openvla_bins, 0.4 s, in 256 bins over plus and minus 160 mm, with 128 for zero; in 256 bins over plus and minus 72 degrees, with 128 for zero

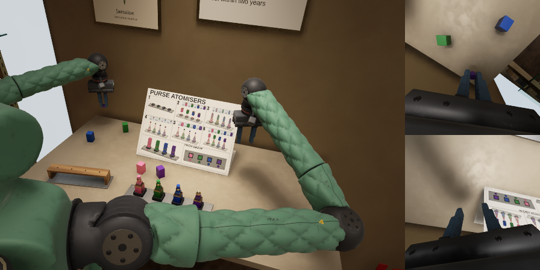R 165 18 1103, -6 84 55, -99 3 -17, 40. L -479 -148 1380, -6 83 55, -99 3 -16, 12. Base. Camera 1638, 6 -84 -54

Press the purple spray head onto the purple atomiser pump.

128 128 128 128 128 128 93 180 162 81 128 128 128 0 128 128 128
